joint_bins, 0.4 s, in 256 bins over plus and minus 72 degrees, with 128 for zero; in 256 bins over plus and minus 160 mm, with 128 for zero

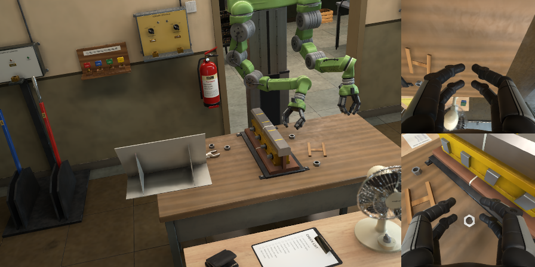R joints -48 -18 43 74 -4 -120 -144, 449 -49 88, 51 -48 -71, -69 -73 0, 44, tips 18 -30 147, 18 30 147, -18 30 146, -18 -30 146. L joints 7 -25 79 55 41 -116 -59, 529 240 151, 25 -2 -97, 2 100 -1, 11, tips 18 14 147, 18 -14 147, -18 -14 147, -18 14 147. Torso joints 768. Base. Camera 2177 -732 1099, -87 9 -48, 16 98 -12

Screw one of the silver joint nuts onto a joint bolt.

128 131 124 127 126 130 129 89 128 128 128 128 128 128 128 128 128 128 128 128 129 128 131 124 127 129 127 23 128 128 128 128 128 128 128 128 128 128 128 128 125 128 128 128
